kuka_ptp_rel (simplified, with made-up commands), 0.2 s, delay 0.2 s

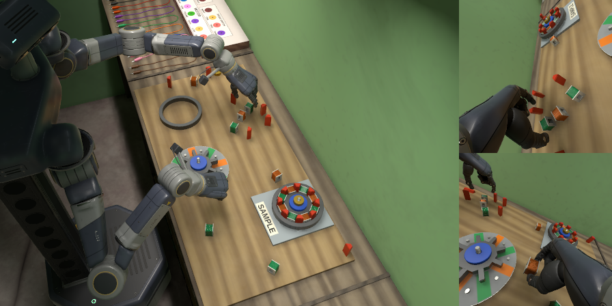R joints 84 47 -77 123 51 -81 31, 426 -244 900, 1 27 -96, 100 -4 -1, 10, tips 15 30 124, 15 65 125, 6 45 62, -10 42 56, -22 42 51. L joints 23 73 -72 63 68 -58 -26, 663 80 895, 21 14 -97, -56 83 0, 43, tips 15 -7 124, 15 -87 125, 6 -43 74, -10 -40 66, -21 -39 59. Torso joints 523. Base. Camera 221 -947 2011, 22 58 -79, 94 -34 0

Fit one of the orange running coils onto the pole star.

R: PTP_REL {A1 2.53, A2 -2.94, A3 -4.95, A4 -1.39, A5 -3.46, A6 2.99, A7 -1.81}
R: GRIP(0.0)
L: PTP_REL {A1 -0.11, A2 -0.10, A3 0.06, A4 -0.44, A5 0.10, A6 0.20, A7 -0.39}
L: GRIP(43.3)
